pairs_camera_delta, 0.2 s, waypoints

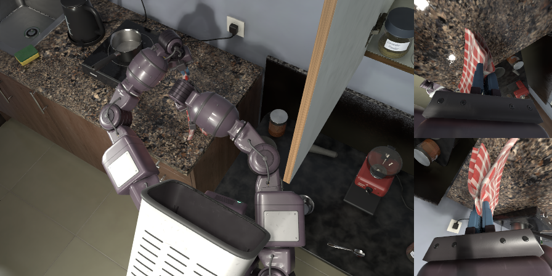R -50 -126 1583, 19 15 97, -91 40 12, 4. L -86 -265 1684, 26 46 85, 93 -35 -9, 5. Camera 2383, -5 -53 -85

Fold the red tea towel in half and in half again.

R: position x=+9 y=-17 z=+1 rotation rx=+1.1 ry=-1.4 rz=-9.1 grip=-1 | L: position x=-16 y=-10 z=-2 rotation rx=+0.4 ry=-2.2 rz=-8.6 grip=+2
